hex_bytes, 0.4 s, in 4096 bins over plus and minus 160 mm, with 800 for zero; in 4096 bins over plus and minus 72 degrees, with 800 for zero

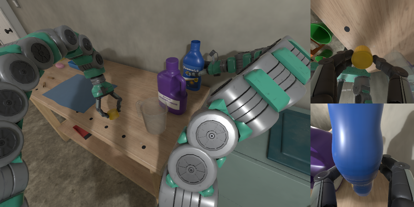R 171 432 728, -77 38 51, 55 0 84, 53, tips 0 -36 145, 12 35 146, -12 33 147. L -243 500 515, 20 93 -32, 87 -2 50, 41, tips 0 30 145, 12 -28 146, -12 -27 146. Camera 1483, -5 67 74, 100 8 0

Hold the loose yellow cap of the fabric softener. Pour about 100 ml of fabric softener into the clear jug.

6E65B43EF800800800B2F8008008008008008008008008005228149246EE6BD616CBC800800800800800800800800800
